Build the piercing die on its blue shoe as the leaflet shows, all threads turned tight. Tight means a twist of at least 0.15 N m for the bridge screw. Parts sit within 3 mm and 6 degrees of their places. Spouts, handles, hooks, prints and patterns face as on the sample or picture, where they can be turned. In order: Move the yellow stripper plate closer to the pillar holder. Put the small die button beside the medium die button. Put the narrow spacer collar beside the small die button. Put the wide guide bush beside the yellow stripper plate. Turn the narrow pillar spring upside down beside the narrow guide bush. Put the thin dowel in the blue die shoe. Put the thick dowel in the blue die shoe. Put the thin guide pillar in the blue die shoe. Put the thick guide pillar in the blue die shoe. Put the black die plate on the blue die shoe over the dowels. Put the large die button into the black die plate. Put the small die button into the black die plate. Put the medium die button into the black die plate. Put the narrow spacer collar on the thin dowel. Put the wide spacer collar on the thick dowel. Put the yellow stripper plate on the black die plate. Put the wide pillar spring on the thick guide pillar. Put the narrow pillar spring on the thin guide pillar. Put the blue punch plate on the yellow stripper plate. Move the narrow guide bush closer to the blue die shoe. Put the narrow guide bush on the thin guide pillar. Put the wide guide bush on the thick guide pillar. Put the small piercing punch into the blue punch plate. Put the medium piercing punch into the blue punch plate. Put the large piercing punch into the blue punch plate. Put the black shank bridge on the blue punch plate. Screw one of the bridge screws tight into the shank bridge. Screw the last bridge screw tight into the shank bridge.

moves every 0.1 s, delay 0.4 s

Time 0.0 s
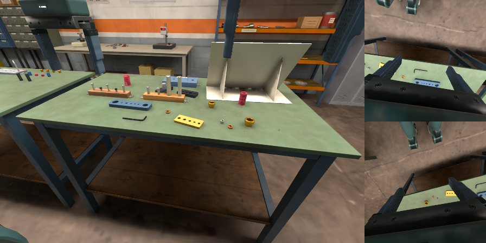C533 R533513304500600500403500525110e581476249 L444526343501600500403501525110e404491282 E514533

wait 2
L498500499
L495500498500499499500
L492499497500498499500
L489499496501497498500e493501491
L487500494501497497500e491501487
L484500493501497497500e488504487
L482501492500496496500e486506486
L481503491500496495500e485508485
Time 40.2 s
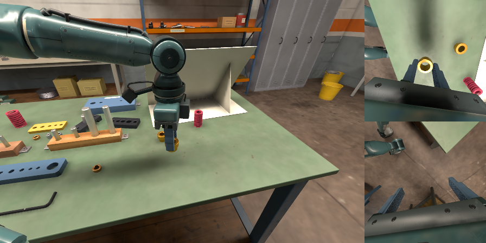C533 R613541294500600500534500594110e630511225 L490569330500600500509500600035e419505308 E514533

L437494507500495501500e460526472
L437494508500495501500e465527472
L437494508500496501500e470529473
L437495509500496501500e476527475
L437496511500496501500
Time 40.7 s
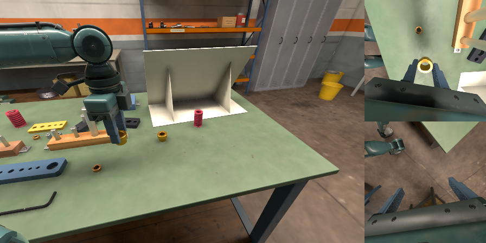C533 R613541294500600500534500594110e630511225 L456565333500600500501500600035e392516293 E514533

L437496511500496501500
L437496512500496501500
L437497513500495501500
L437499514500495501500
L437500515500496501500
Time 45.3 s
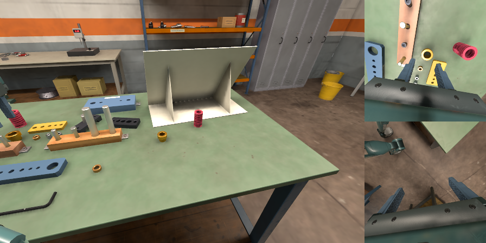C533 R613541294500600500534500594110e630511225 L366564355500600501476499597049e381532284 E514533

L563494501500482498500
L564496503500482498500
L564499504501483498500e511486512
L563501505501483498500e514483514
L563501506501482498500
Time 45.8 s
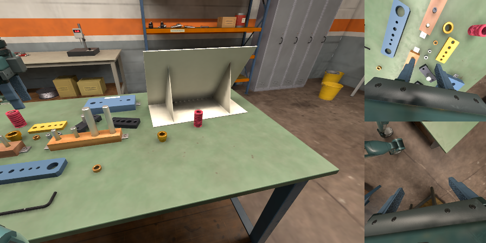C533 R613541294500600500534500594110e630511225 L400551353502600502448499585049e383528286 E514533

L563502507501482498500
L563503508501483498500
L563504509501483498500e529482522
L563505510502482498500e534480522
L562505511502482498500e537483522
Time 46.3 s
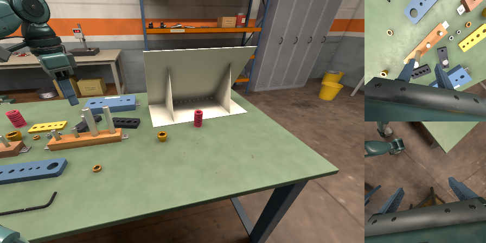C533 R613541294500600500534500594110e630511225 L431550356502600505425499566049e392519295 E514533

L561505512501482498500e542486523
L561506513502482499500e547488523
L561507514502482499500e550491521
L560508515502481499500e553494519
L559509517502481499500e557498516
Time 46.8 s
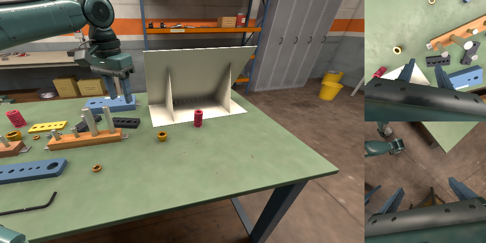C533 R613541294500600500534500594110e630511225 L465552361503600508407500537049e412510307 E514533

L558511519502481499500
L556514520502482500500
L549517520502484500500
L540520518502486500500
L525522513502492500500
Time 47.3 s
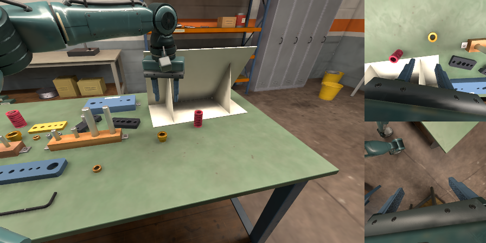C533 R613541294500600500534500594110e630511225 L498556368500599511400500503049e443508317 E514533

L512521509501497500500
L503513505
hold
hold
hold
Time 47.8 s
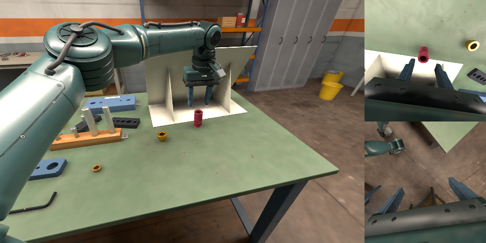C533 R613541294500600500534500594110e630511225 L519566377497599513402499479049e466517320 E514533

L499508500e498499500
L498516498
L499520498
L500519499500500500472
L500512500
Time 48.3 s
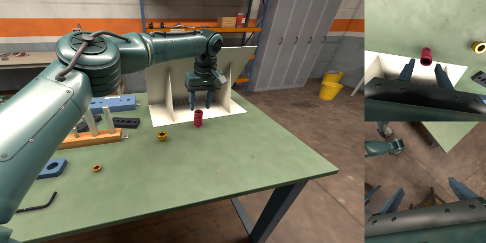C533 R613541294500600500534500594110e630511225 L520569377497599513402500479049e466518320 E514533

hold
L500501500
hold
hold
hold
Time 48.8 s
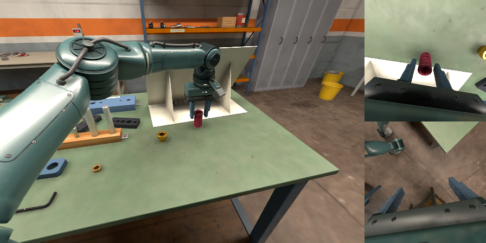C533 R613541294500600500534500594110e630511225 L520577377497599513402500479034e464520321 E514533

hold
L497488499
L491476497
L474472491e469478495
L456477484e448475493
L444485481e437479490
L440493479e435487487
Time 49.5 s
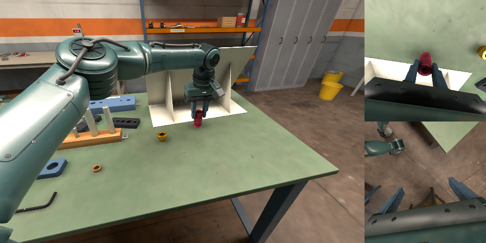C533 R613542294500600500534500594110e630511225 L519574376497599513402500479031e462518320 E514533

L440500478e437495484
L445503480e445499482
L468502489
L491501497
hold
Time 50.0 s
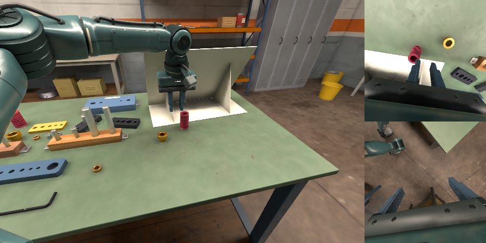C533 R613542294500600500534500594110e630511225 L492566367497599514402500479021e430509315 E514533

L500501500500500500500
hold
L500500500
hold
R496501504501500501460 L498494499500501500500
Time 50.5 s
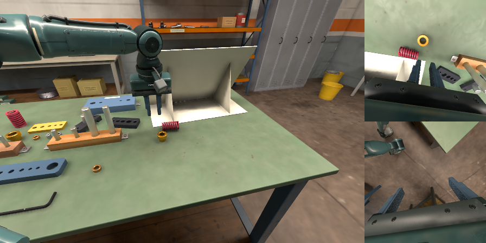C533 R613541294500600500534500594110e630511225 L481566363497599513402500479021e422508312 E514533

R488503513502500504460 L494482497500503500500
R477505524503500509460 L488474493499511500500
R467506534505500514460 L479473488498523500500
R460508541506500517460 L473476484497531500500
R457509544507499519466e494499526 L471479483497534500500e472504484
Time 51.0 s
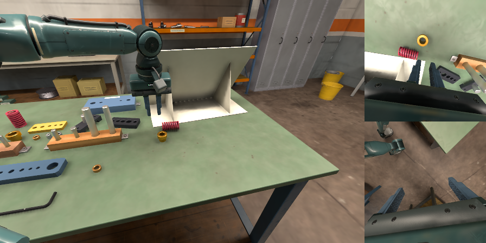C533 R612542295498600501534500594100e630511226 L480564363497599514402500480021e420508311 E514533

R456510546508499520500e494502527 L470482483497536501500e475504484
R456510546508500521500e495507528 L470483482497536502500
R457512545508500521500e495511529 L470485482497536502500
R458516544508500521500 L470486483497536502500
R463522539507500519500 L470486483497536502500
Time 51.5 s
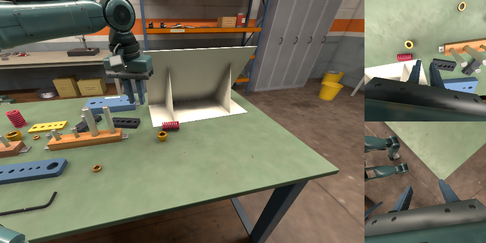C533 R592546316469595510533500594055e627510240 L467551355503599510404500530021e406509303 E514533

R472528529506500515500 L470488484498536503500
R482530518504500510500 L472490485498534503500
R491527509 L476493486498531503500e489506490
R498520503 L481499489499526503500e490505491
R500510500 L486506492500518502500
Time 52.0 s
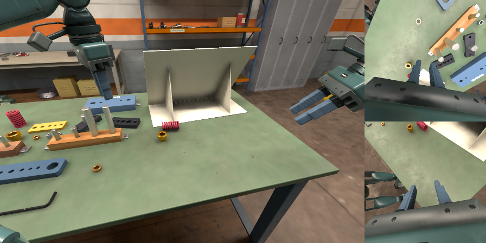C533 R569557340436574521532501595044e625520255 L449542345504600502451500587021e395514296 E514533

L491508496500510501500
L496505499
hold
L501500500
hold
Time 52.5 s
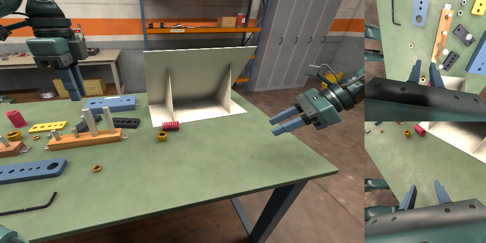C533 R566566342433571522532500595044e625524257 L440542340500600500489500599021e390519292 E514533

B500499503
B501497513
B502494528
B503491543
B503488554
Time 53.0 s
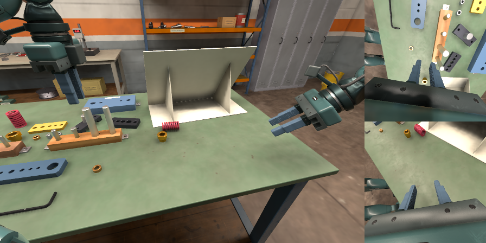C533 R567566342433571523532500595044e625524257 L439543340500600500491500600021e390519292 E514533

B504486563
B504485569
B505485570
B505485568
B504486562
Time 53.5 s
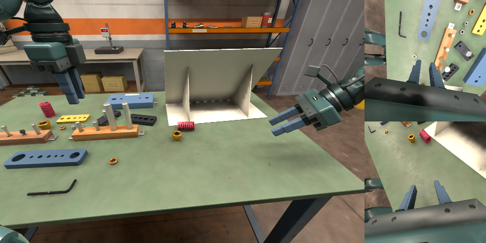C533 R567566342433571523532500595044e625524257 L439543340500600500491500600021e390519292 E514533

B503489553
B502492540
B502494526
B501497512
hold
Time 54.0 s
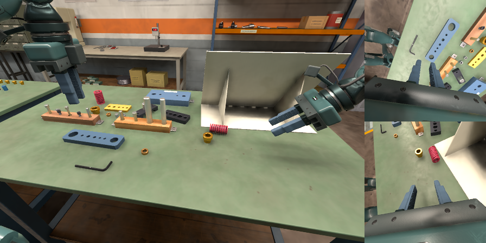C533 R567566342433571522532500595044e625524257 L439543340500600500491500600021e390519292 E514533

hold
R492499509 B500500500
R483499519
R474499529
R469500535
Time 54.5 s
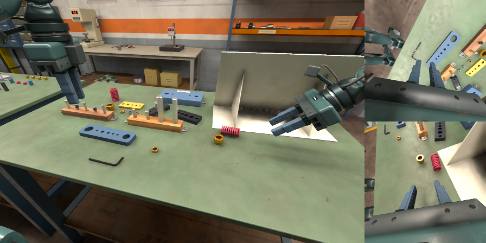C533 R567566342433571522532500595044e625524257 L439543340500600500491500600021e390519292 E514533

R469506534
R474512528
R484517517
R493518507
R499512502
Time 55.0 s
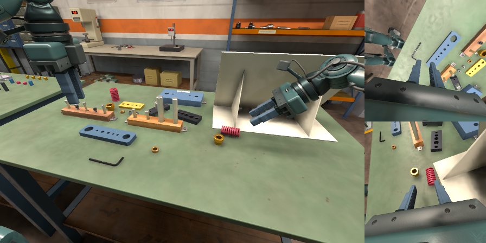C533 R553566357433571522532501595044e613525273 L439543340500600500491500600021e390519292 E514533

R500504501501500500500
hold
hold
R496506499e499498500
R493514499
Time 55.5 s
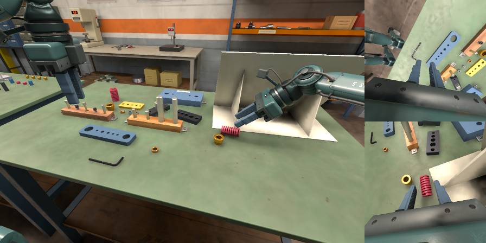C533 R548573362433571523532500595044e609529278 L439543340500600500491500600021e390519292 E514533

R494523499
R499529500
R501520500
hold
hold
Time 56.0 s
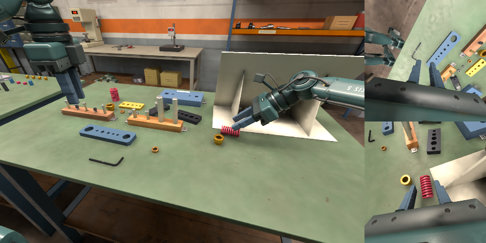C533 R546581362433571523532500595044e609530279 L439543340500600500491500600021e390519292 E514533

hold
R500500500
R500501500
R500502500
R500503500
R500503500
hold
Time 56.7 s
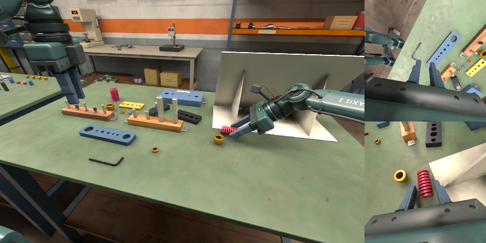C533 R546584362433571523532500595044e609533279 L439543340500600500491500600021e390519292 E514533

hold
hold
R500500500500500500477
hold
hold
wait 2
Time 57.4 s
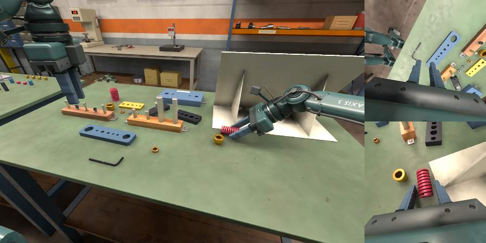C533 R546585362433571523532500595044e609534279 L439543340500600500491500600021e390519292 E514533

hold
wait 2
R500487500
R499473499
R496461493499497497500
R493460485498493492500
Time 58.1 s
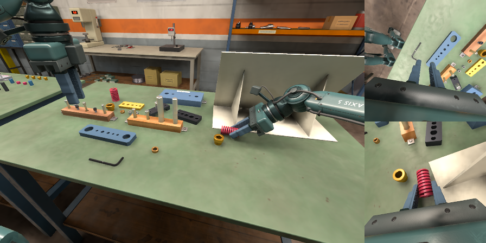C533 R546585362433571523532500595031e609534279 L439543340500600500491500600021e390519292 E514533

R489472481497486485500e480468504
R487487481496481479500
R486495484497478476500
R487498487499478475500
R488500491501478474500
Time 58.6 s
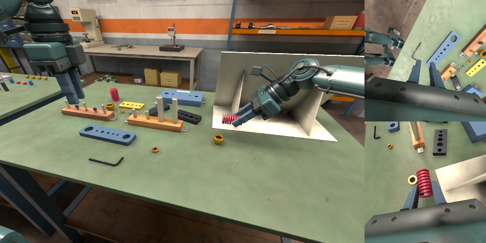C533 R543569356441579513521499598031e605521279 L439543340500600500491500600021e390519292 E514533

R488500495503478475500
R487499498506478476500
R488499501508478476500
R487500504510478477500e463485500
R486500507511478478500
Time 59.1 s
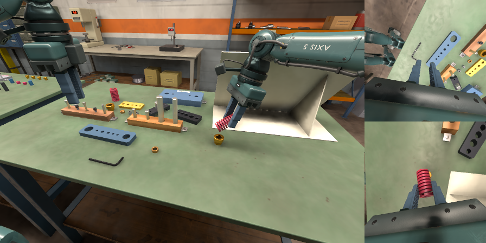C533 R536568350483598497479500598031e583511286 L439543340500600500491500600021e390519292 E514533

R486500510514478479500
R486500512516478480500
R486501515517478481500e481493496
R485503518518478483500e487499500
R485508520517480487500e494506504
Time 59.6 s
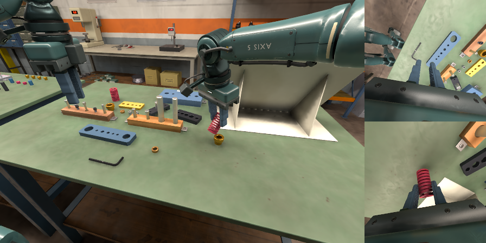C533 R529568353524595519440500580031e564503286 L439543340500600500491500600021e390519292 E514533

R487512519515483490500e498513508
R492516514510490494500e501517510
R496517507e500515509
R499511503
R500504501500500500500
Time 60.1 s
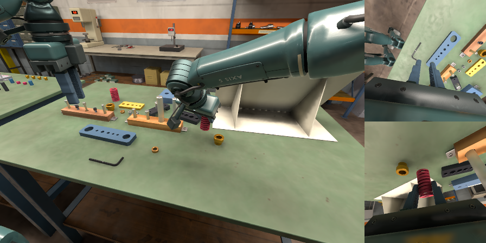C533 R522572362535573558414500551031e558505286 L439543340500600500491500600021e390519292 E514533

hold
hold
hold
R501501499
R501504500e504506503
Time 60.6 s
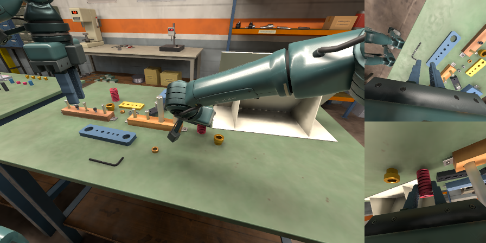C533 R520577364534571562412500548031e558509289 L439543340500600500491500600021e390519292 E514533

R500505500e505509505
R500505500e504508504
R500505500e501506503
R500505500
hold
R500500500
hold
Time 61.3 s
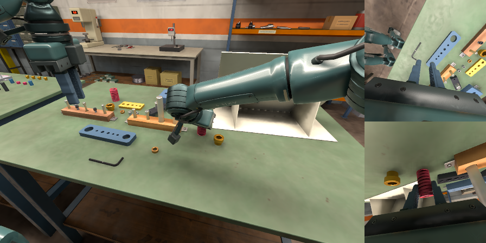C533 R521580364534571562412500548031e560513291 L439543340500600500491500600021e390519292 E514533

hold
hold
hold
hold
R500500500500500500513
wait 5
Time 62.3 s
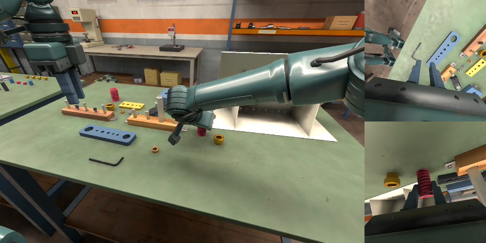C533 R521580364534571562412500548037e560513291 L439543340500600500491500600021e390519292 E514533

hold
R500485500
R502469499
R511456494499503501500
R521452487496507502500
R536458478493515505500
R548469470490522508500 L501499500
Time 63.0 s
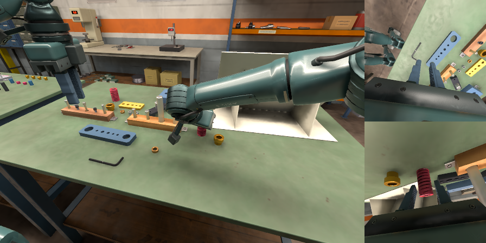C533 R521575364534571562412500548044e561509289 L439543340500600500491500600021e390519292 E514533

R554478466489526510500 L508493498
R556483464489528511500 L518486496500500500519
R557486464490529513500e541493480 L532483493
R556488464491529514500e543496477 L545484491
R556489464493529515500e545500474 L552486490
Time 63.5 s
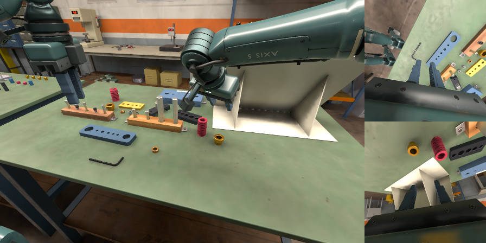C533 R539554353541580543428499569044e576499281 L440543340500600500491500600021e391518292 E514533

R555491464495530515500e546503470 L554487489
R555491465497530516500e546506466 L555488488
R553492467498530517500e544510463 L554489489
R548494470500529516500 L549493490
R542498475501526514500 L542498491
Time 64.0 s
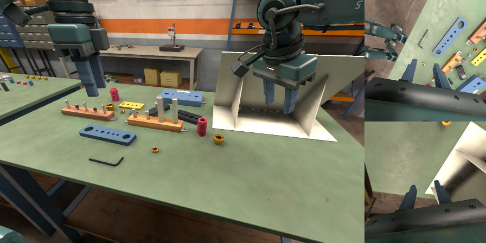C533 R569546334531595509474499597044e600498267 L462534335500600500491500600040e404506299 E514533

R530504482501518509500 L528505494e519492504
R519510489501510505500 L516510497
R508507496501505502500 L506508499
hold
R500500500
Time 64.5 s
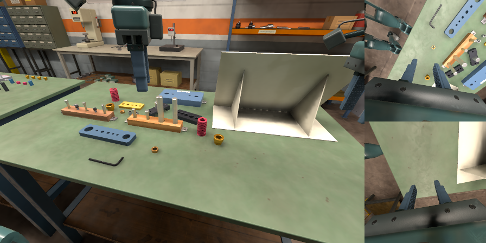C533 R596543317502600500528500596044e620505248 L489531329500600500491500600040e421498304 E514533

hold
E498500
E482504
E453510
E419517
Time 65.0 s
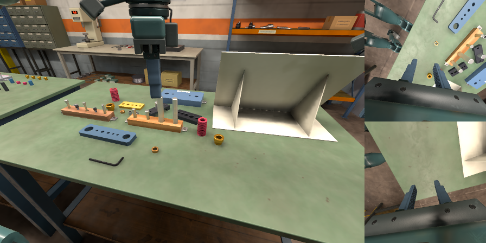C533 R599545316500600500532500595044e622506246 L491533329500600500491500600040e422498305 E514533

E392523
E377526
E379526
E397522
E430515
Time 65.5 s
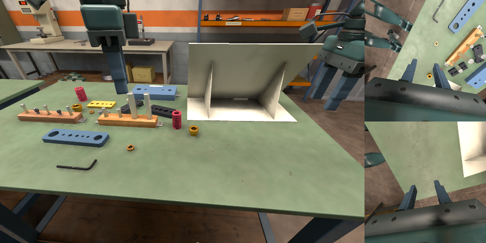C536 R570544340500600500504500600044e613505279 L463532321500600500463500593040e404497279 E498537

hold
hold
hold
hold
hold
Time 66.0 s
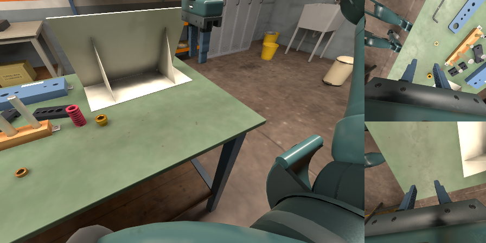C542 R509542359500600501455500589044e575503327 L424530291500600500423500563040e393495226 E469543

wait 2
B500499499
B500497495
B500493490
B500490484
B501486479
B501483475
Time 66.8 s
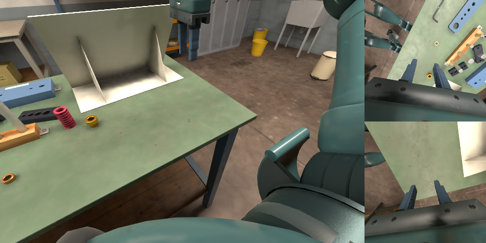C543 R507542359500600501454500589044e574503328 L423530290500600500422500562040e393495224 E468543

B501480471
B500478466
B500475462
B500472458
B500470455
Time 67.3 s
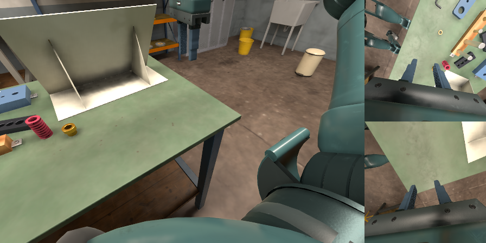C543 R507542359500600501454500589044e574503328 L423530290500600500422500562040e393495224 E468543

B500468452
B500467449
B500465447
B500464445
B500462443
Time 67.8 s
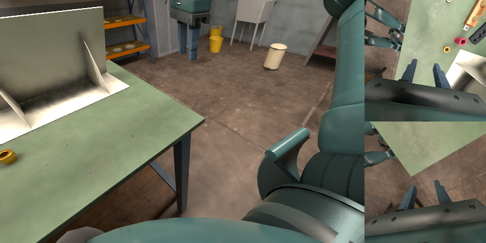C543 R507542359500600501454499589044e574503328 L423530290500600500422500562040e393495224 E468543

B500462442
B500462442
B500462442
B500461442
B500462443
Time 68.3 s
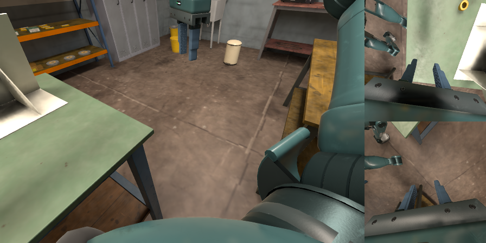C543 R507542359500600500454500589044e574503328 L423530290500600500422500562040e393495224 E468543

B500463445
B500464446
B500466448
B500468450
B500469454
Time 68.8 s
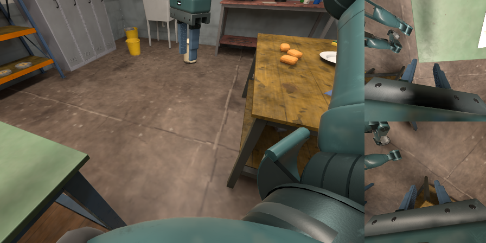C543 R507542359500600500454500589044e574503328 L423530290500600500422500562040e393494224 E468543

B500471457
B500474460
B500477464
B501479469
B501482473
